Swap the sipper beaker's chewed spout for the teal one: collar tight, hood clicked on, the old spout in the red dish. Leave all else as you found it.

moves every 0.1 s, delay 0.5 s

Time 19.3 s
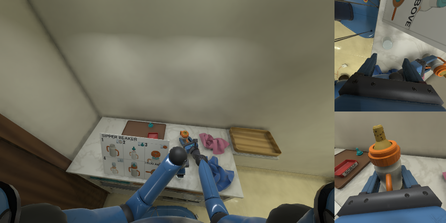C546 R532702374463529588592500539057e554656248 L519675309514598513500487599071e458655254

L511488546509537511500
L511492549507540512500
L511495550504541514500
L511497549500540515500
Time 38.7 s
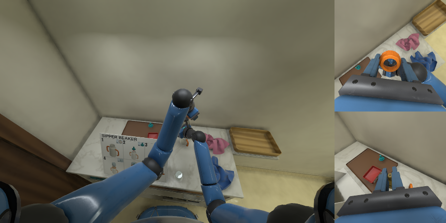C546 R509668377445550567577499563014e552655258 L533619360533584544559518421055e484631294

R455495501502485504500
R468496501502490503500
R482497500502494502500
R493498499501497501500
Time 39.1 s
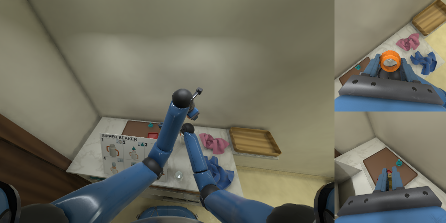C546 R485666378428550549557501582014e547652271 L533619360533584544559518421055e484631294

hold
R501500500
hold
R500501500 L500501500
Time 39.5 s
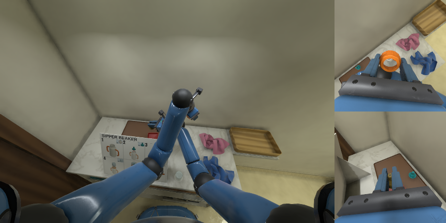C546 R468664378418545535539500592014e542647281 L533619360533584544559518421055e484631293

R500505500e500505500 L500505500e499506499
R500512500e500512500 L500511499e500513500
R500517500e500518500 L500517500e500519500
R500522500e500520500 L500522500e499522499
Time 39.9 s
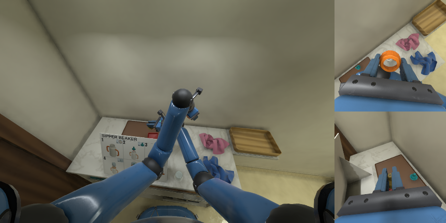C546 R467663378417544534538500593014e541647283 L533619360533584544559518421055e484631294

R500525500e500520500 L500526500e497524497
R500523500e500520500 L500523500e498522498
R500520500e500520500 L500519500e500520500
R500519499e500520500 L500518500e500520500
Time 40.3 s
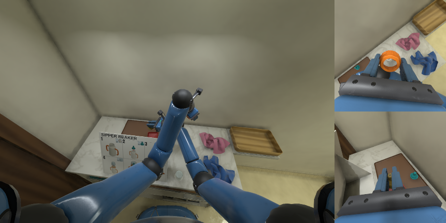C546 R467664378417544534538500593014e541645283 L533619360533584544559518421055e484630294

R501519499e500520500 L500519499e500520500
R500518500e500520500 L500518499e500520500
R500519500e500520501 L500519500e500521500
R500519500e500520501 L500519500e500520500
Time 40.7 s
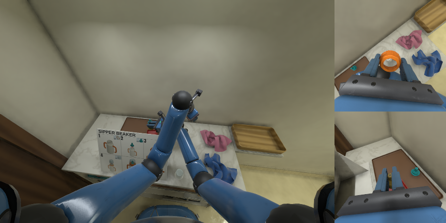C546 R467666378417544534538500593014e541645282 L533621360533584544559518421055e483631293

R500519500e500520500 L500519500e500520500
R500519500e500520500 L500519500e500520500
R500516500e500520501 L500516500e501519501
R500510500e500517501 L500510500e502514502
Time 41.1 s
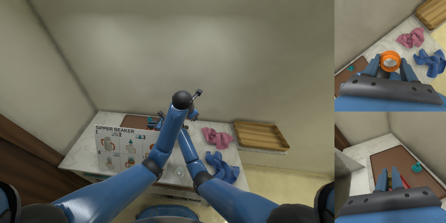C546 R467665378417544534538500593014e541646282 L533621360533584544559518421055e483631293

hold
hold
R500500499
hold
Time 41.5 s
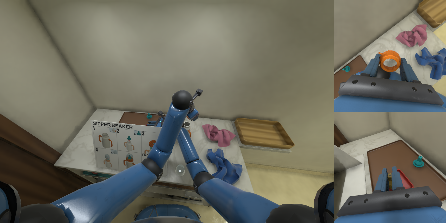C546 R467665378417544534538500593014e541645282 L533620360533584544559518421055e483631293

L500501499
R500502500
R500505500
R500508500
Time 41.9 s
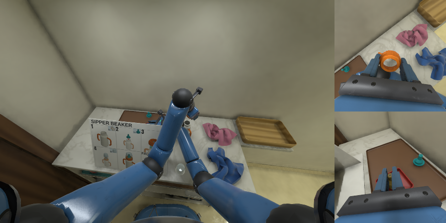C546 R467663378417544534538500593014e541647283 L533619360533584544559518421055e484631294

R500510499500500501500
R500511499
R500510500
R500506500
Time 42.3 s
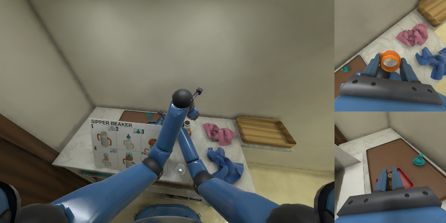C546 R467664378417544534538500593014e541647283 L533619360533584544559518421055e484631294

R500503500
hold
hold
hold
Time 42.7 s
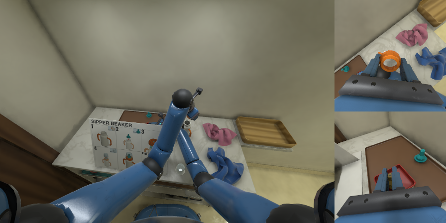C546 R467669378417544534538500593014e541647282 L533619360533584544559518421055e484631294

R500501500500500499526
hold
R500501500500500500500
hold
hold
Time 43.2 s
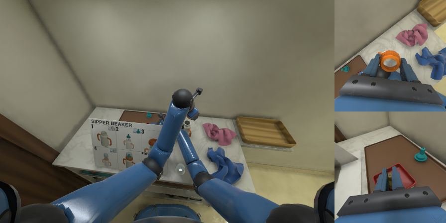C546 R467670378417543534538500593014e541647282 L533619360533584544559518421055e484631294

hold
hold
hold
R500497499
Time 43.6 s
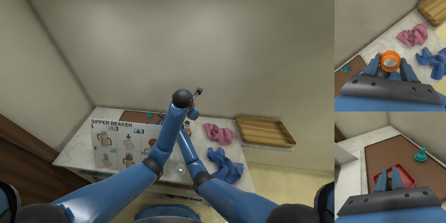C546 R467670378417544534538500593019e541647282 L533619360533584544559518421055e484631294

R500490500
R499484503
R497480512500502500500
R495481524499505499500
R492490539499508499500
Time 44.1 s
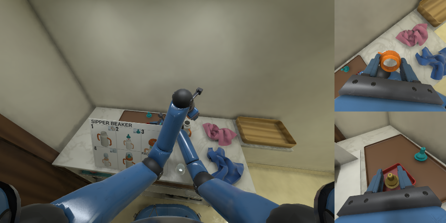C546 R467670378417544534538500593040e541647282 L533619360533584544559518421055e484631294

R490500551500511500500
R489504554500511500500
R490504550501511500500
R493502537501509500500
